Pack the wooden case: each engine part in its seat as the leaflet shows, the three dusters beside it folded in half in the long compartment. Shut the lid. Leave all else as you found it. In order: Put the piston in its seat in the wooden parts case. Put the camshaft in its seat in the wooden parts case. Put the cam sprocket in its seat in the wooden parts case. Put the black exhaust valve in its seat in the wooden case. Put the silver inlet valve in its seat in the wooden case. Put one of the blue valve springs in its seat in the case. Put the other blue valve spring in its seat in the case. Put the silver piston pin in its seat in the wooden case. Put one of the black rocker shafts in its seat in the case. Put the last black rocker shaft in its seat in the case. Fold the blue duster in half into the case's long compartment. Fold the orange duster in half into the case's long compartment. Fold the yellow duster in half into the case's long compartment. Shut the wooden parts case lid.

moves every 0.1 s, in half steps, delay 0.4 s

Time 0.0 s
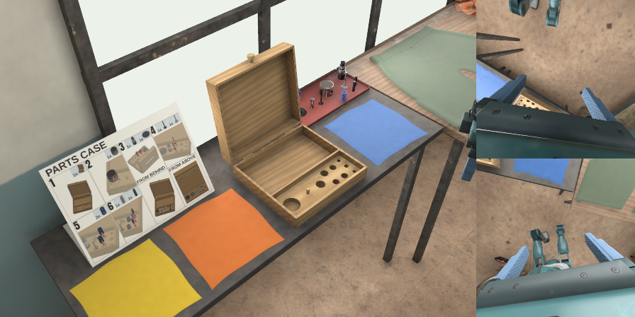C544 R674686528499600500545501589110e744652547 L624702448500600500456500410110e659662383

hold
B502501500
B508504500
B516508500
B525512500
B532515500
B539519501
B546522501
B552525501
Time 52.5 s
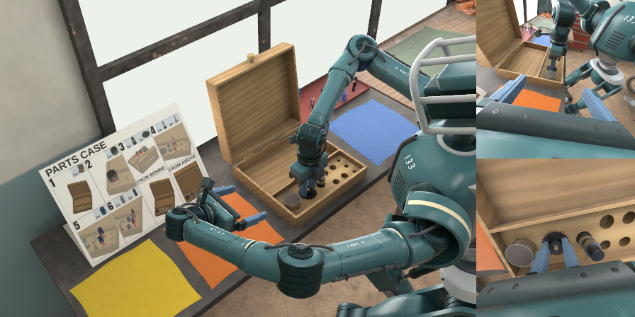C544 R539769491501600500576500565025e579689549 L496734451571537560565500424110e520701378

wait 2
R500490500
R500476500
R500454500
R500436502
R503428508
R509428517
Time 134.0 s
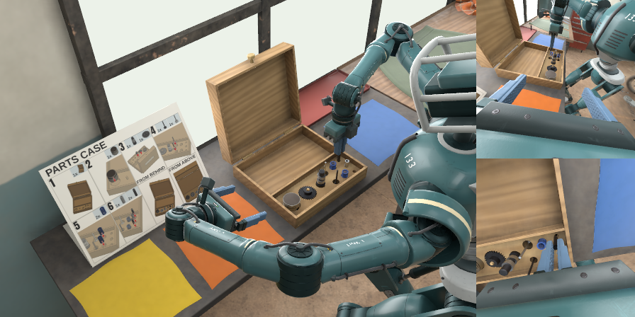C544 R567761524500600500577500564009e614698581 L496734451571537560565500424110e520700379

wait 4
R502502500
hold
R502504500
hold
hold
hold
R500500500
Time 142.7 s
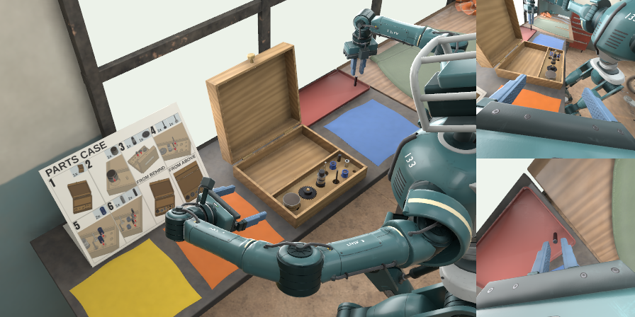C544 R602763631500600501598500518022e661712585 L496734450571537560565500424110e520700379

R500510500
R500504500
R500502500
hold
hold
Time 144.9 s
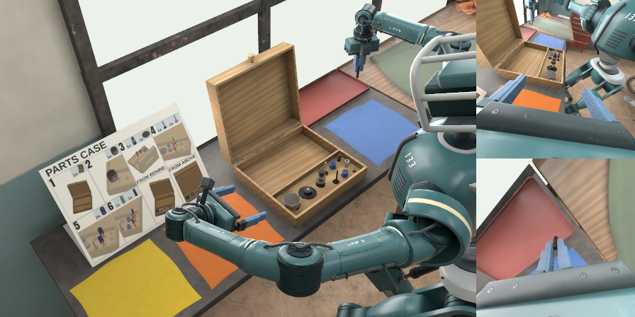C544 R601754624500600500598500520009e663712585 L496734451571537560565500424110e520700379

R486498411498488500500
R486498411498486500500
R486498411500486500500
R486498411500488500500
R486498411498488498500
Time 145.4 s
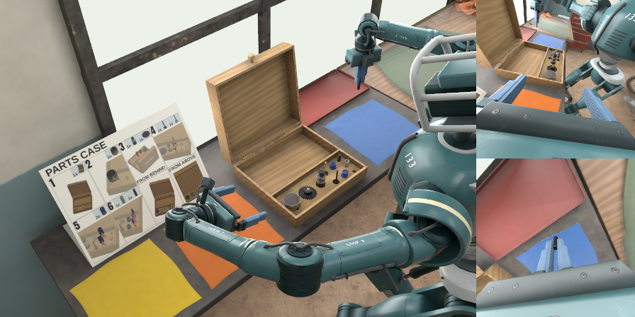C544 R597752601499600500595501531009e668713583 L496734451571537560565500424110e520700379

R486498411498486498500
R486498411498486500500e477484506 Le500500502
R486498411498488500500
R486494411500488500500
R486496411500488500500
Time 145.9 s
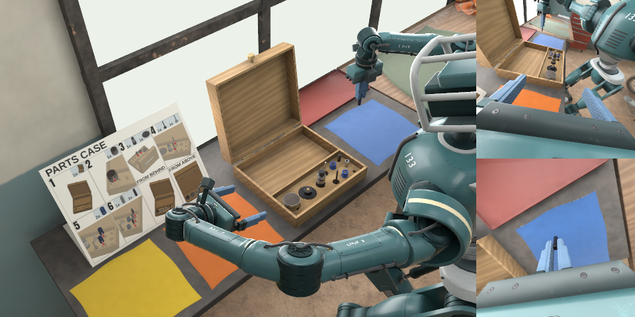C544 R593752578500600500591500542009e667713583 L496734451571537560565500424110e520700379

R482498414498488500500
R480498414498490500500
R478498415498490500500e429464503
R476498413498492500500e422458498
R476498413498492500500
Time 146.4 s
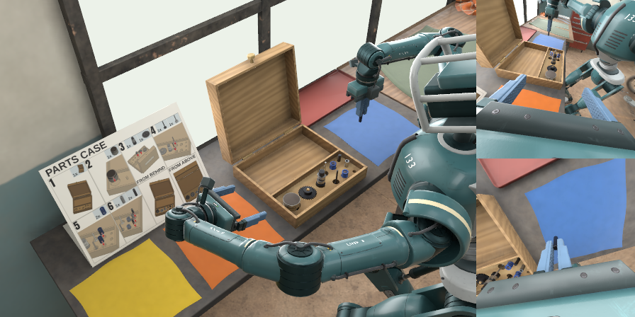C544 R589751554500600501585500552009e658708585 L496734451571537560565500424110e520700379

R476500415500492500500
R476498415500490500500
R476500415498492500500
R477504419498492500500e413468467
R483520440e432480472
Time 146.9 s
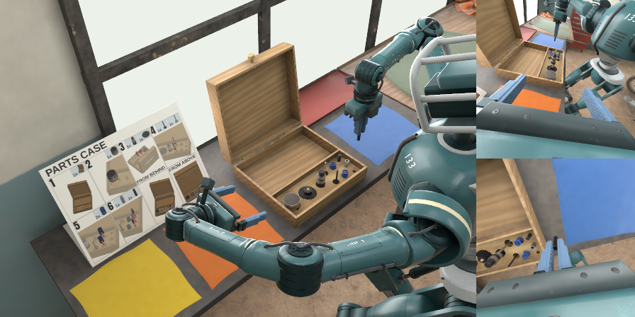C544 R583750532500600500581500559009e638698586 L496734451571537560565500424110e520700379

R489538463498496502500
R495544483
R499540494
R500526500500500500500
R500512502
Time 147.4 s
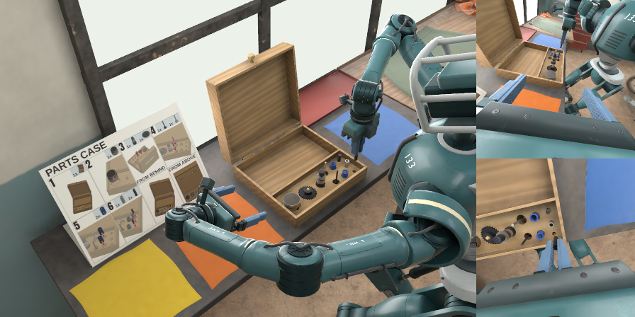C544 R578753512500600500577500564009e614690578 L496734450571537560565500424110e520700379

R498504500
hold
R500500500
hold
hold
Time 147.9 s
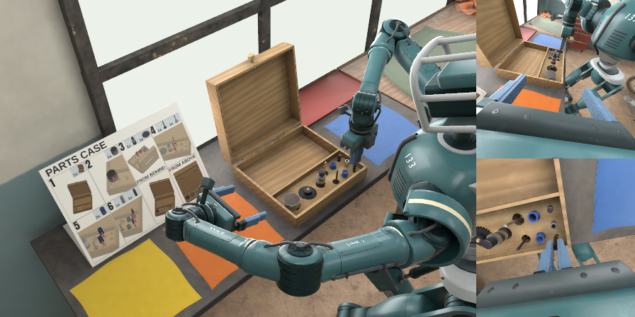C544 R577761511499600500576501565009e610694578 L496734451571537560565500424110e520700379

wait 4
R502504500
R504508501
R504508501
R502506500
R500504500
hold
hold
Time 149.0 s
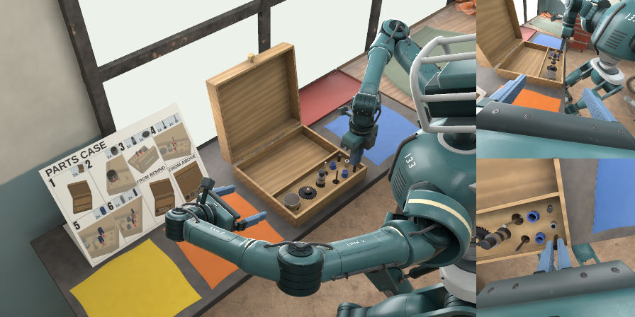C544 R578761511499600500576501565009e610694578 L496734450571537560565500424110e520700379

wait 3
R500502500
R500504500
R500506500
R500506500
R502506500
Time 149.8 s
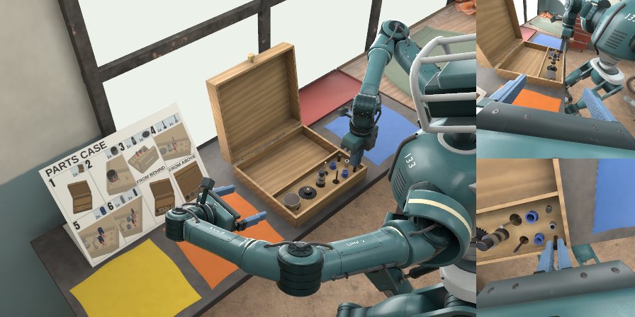C544 R578762511499600500576501565009e610695578 L496734451571537560565500424110e520700379

R502508500
R500508500
R500508500
R500508500
R500508500
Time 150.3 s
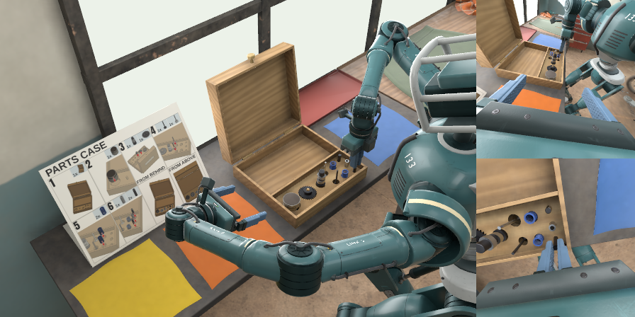C544 R578764511499600500576501565009e609696578 L496734451571537560565500424110e520700379

R500506500
R500506500
hold
R500504500
R500504500
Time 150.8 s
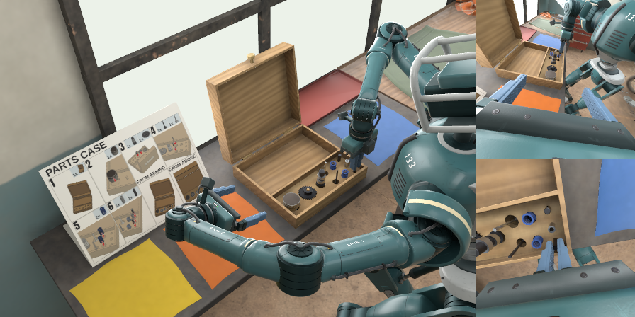C544 R578766511499600500576501565009e609697578 L496734451571537560565500424110e520700379

R500504500
R500504500
R500500500
hold
hold
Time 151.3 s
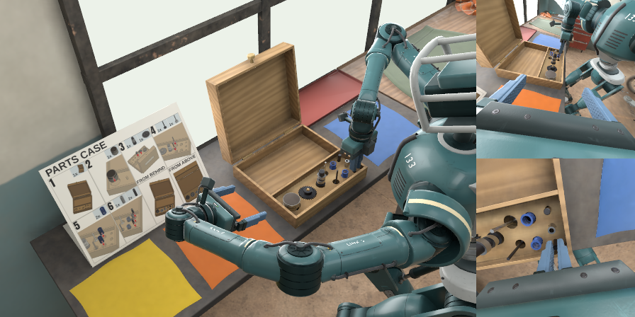C544 R578767511499600500576501565009e609698578 L496734450571537560565500424110e520700379

hold
hold
hold
R500500500500500500510
R500500500500500500506
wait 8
R500490500 L503500506498500502500
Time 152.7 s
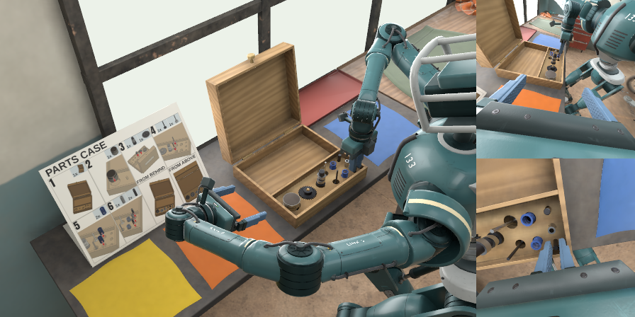C544 R578767511499600500576501565015e609698578 L496734451571537560565500424110e520700379

R500478500 L508498511495498505500e503498493
R500458500 L514494520491496508500e504498489
R498440500 L520492529488496510500
R499428504 L525490538482496513500
R498428509500502500503 L530490541481494516500
R498442521500514500500 L530488543481494518500
R496462531500524498504 L528488544481494518500
R493478542500530498500 L529488546479492518500e509454519
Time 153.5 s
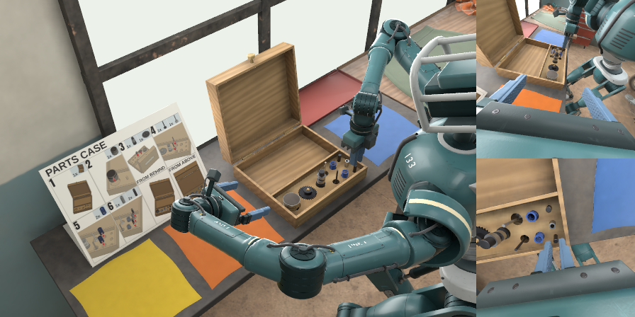C544 R578759511499600500576501565015e611694578 L499733455567544559566499425110e521699377

R494488546502532500500 L528490544479492518500e510452523
R494490546502534500500 L530492543481494516500e509454529
R492490546502534500505 L533496545481494516490
R493488548500532500500 L535502546481494518500
R494488548500532500500e536502508 L535504548481494518485
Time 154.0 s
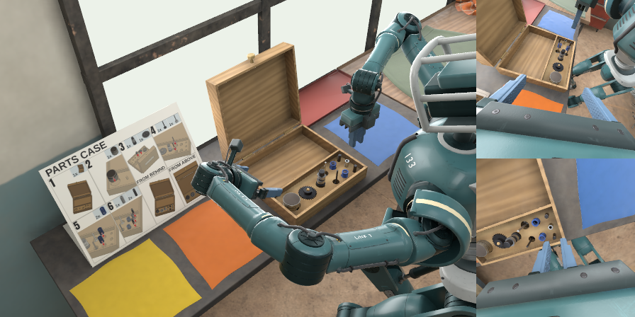C544 R577746518500600499585501553020e619690580 L506730466556564552571496429110e523689380

R493490548500532500500 L537510548481494516500
R492490546502532500504 L537512548481494516490
R493490548502532500500 L540514550481494518500
R493488548500534500503 L540514550481494518489e525452571
R494488548500534500500 L540512550481492518500
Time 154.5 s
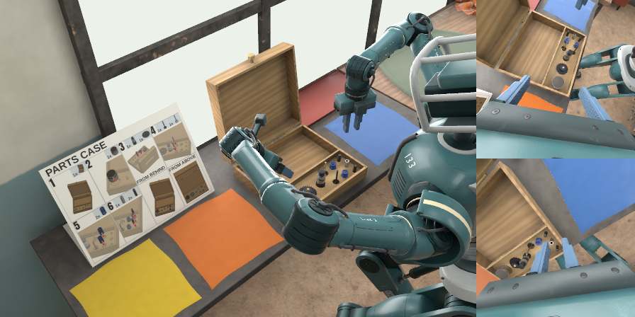C544 R575743530500600499597500525025e629692583 L515729478542581542575495434092e526677389

R494490546502532500500 L538512550481492518490
R492490546502532500500 L540512550481494516500
R492490546500532500505 L539512548481494516490
R491492542500532500500 L539512548479494516500
R492494536502532500500 L537510548481494518490
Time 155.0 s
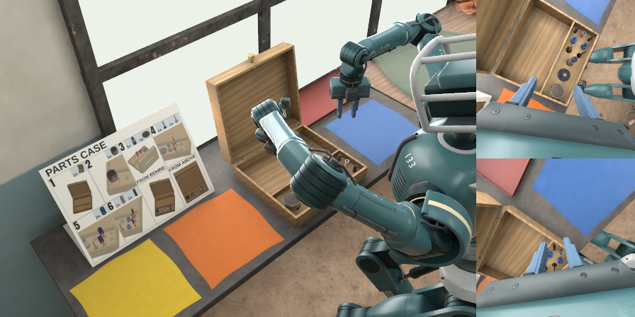C544 R574740543500600499600500495032e635694584 L525733492526592528580496440072e531665406

R492498532502530500500 L537510548483494517500e554486584
R491498528500528502503 L534510543482494515496e553492578
R492500522500524502500 L526508534486496511500e542500562
R494500513500518500500 L519506525491498508500e528504544
R497500507 L511502514495498505500e512506522
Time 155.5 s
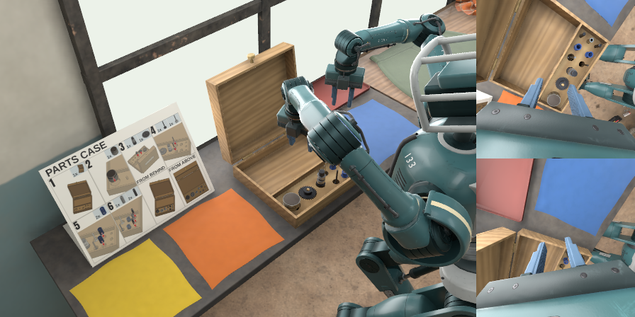C544 R572738554501600500594499466037e638695585 L536736505510599511584498445045e542659428

R498500502500504500500 L505500507e498506509
Le494504501
R500500500 L500500500500500500500
hold
hold
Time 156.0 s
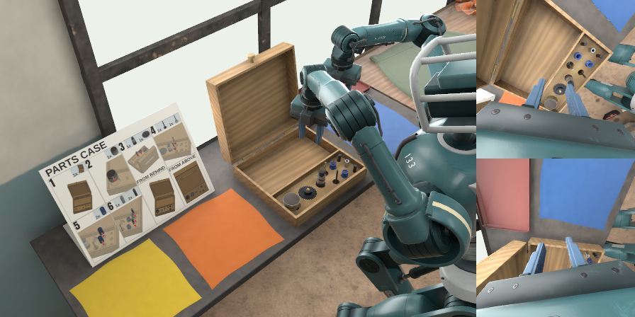C544 R570737559500600500586500449040e639696585 L542737513500600500586500448041e551659442

hold
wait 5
B499498492
B498495478
L502500502 B497491461
R500500502500500500500 B497488447
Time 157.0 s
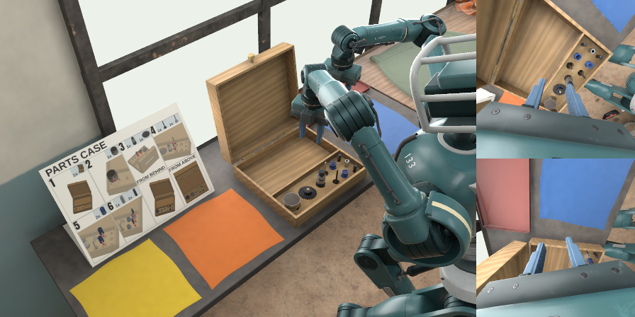C544 R570737559500600500586500448040e639696585 L542737513500600500586500449041e551659442

R500500502 B496486437
B495484431
B494484429
B494485432
B495487440
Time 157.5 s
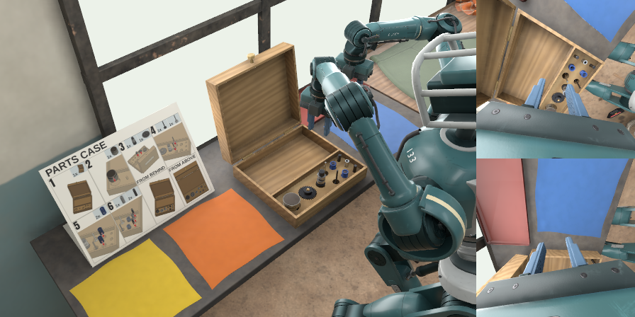C544 R583737567500600500580500440040e655695586 L551737524500600500580500440041e552659452

B496489452
B498492466
B499496483
hold
hold
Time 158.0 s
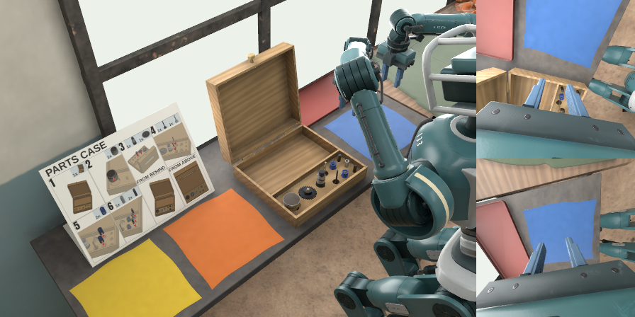C544 R619737580500600500563500422040e693695580 L577737546500600500563500422041e561659476

hold
hold
hold
hold
hold
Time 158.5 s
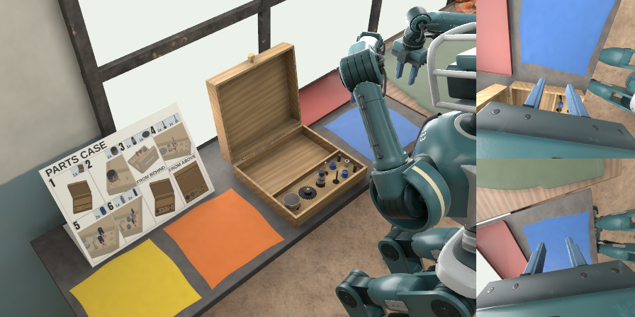C544 R628737581500600500558500418040e702695578 L585737550500600500558500419041e564659482

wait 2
R500502500 L500502500
R500508500 L500508500
R500518500 L500518500
R502536502 L500536500e484518513
R502552502 L500554502e479528518
R502568502 L500568502
R502576502 L500574502e487534527
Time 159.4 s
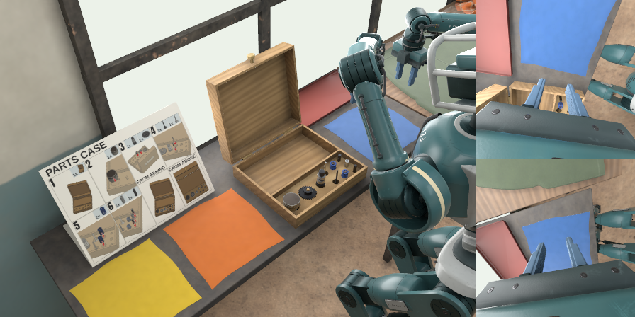C544 R629738582500600500558500418040e702696578 L585738550500600500558500419041e564659482

R502578502 L502578502e481540528
R502578502 L502578502e477546529
R502576502 L500576500e478548526
R504570501 L500568502e478548524
R502554502 L500554502e479544518
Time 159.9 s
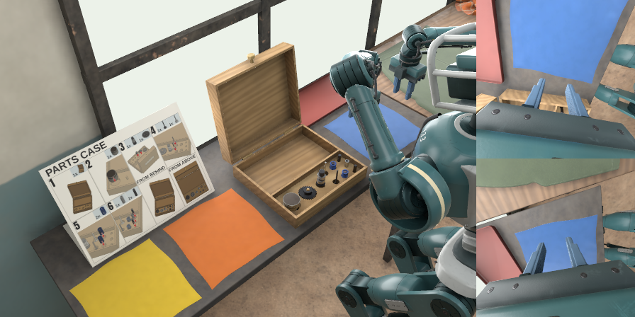C544 R629755582500600500558500418040e703701578 L585754551500600500558500419041e560666487

R502540500 L500540502
R500524500 L500524500
R500510500 L500510500
L500502500
hold
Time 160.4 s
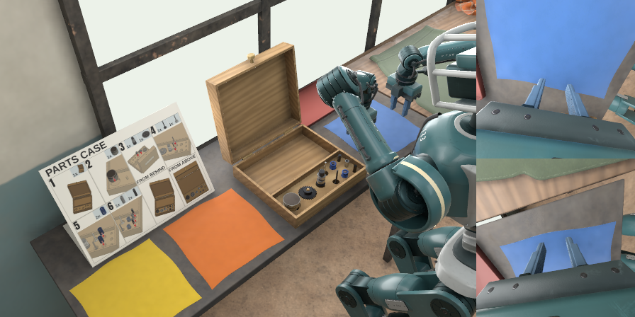C544 R630772583500600500558500418040e704706579 L585772551500600500558500419041e554678494

L500500500500502500500
R500500500
hold
hold
R500502500 L500502500
R500506500 L500506500
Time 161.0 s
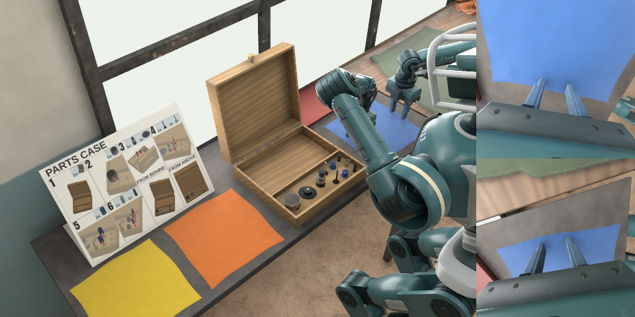C544 R630774582500600500558500418040e703707579 L585774551500600500558500418041e554681495

R500506500 L500506500
R500506500 L500506500
R500506500 L500506500
R500506500 L500506500
R500504500 L500506500
R500504500 L500506500
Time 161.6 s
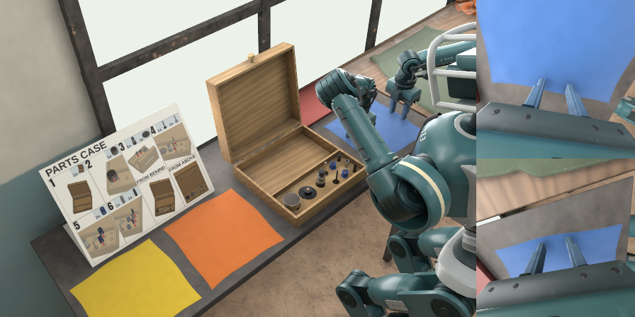C544 R630775582500600500558500418040e703708579 L585775551500600500557500418041e554681495

R500506500 L500506500
R500506500 L500506500
R500508500 L500506500
L500506500500500500497
L500508500500500500509
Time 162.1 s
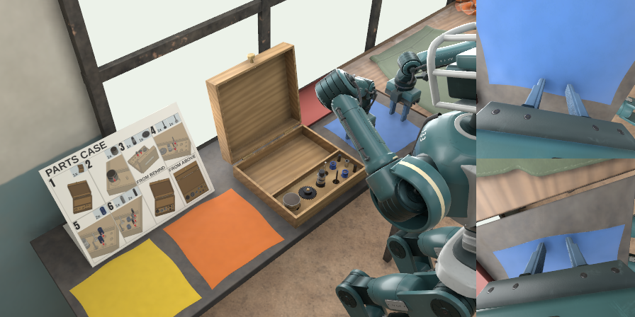C544 R630777582500600500558500418040e703708580 L585777551500600500557500418041e554682496

hold
R500506500
hold
hold
hold
R500506500498500500490 L500506500500500500490
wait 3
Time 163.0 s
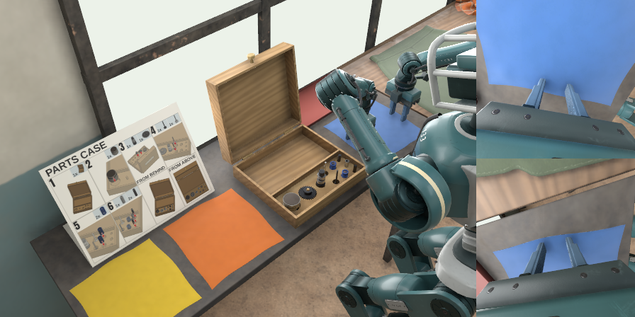C544 R630777582500600500558500418040e703708580 L585777551500600500558500418040e554682496

R502506500500500500490 L500504500500500500490
hold
L500506498500500500497
R502506500500500498497
hold
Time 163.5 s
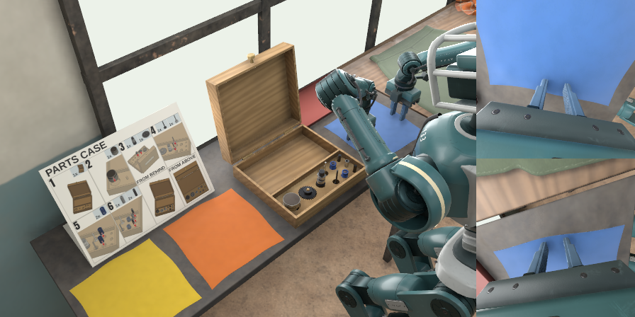C544 R630777583500600500558500418031e703708580 L585777551500600500558500418031e554682496

hold
R500506500498500500490 L500506498498500500490
hold
R502506500 L502506498
hold
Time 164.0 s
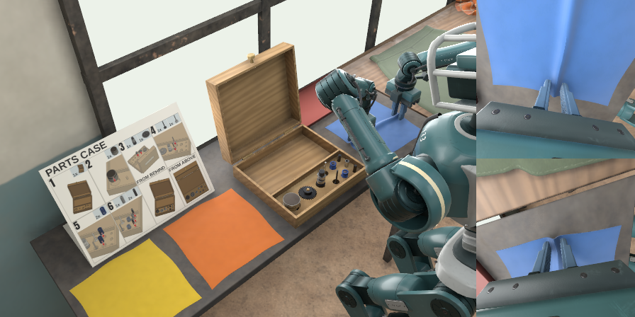C544 R630777582500600501558500418020e703708580 L585777551500600501558501419020e554682496

R502506500500500498495 L502506498498502500495
R502506500500500498495 L502506498498502500495
hold
L502506498
hold
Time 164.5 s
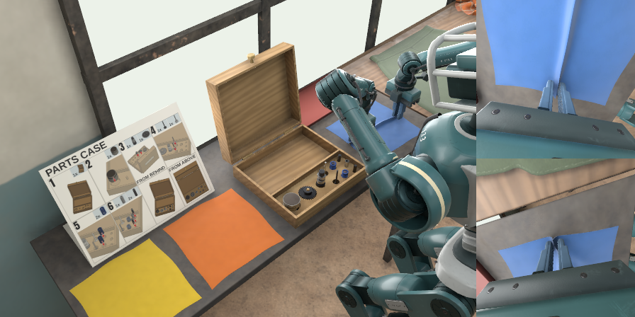C544 R630777583499600500558500418007e703708580 L585777551500600501558501419007e554682496

hold
hold
hold
hold
hold
hold
hold
hold
hold
hold
hold
hold
hold
L502508498
hold
L502506498
R502508500
hold
R502506500
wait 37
R502502500 L502502498
R502496500 L502496498
R502486500 L500484498
R500472500 L500470500
R500462500 L500462500
R500460500 L500458500
R500458500 L498456500
R500458500 L500458500
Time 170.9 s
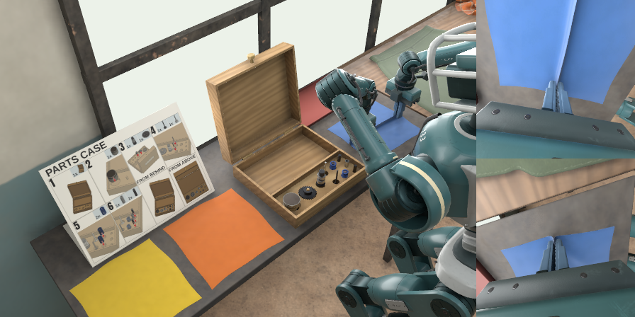C544 R630776583500600500558500418003e703708579 L585777551499600500558500418003e554681495

R500458500 L500458500
R500458502 L500458500
R500456502 L498456500500500498500
R500456500 L500456500
R500458500 L500458500
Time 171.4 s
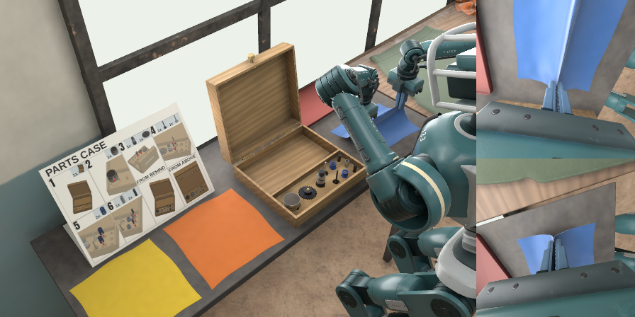C544 R630766582500600500558500418003e704705579 L585766551500600500558500418003e553676492

R500458500e499482496 L500458500e508480488
R500458502e499478496 L498456500498500500500
R500458500e498484498 L500456500
R500458500e496488499 L500458500
R500458500e496486499 L500458500
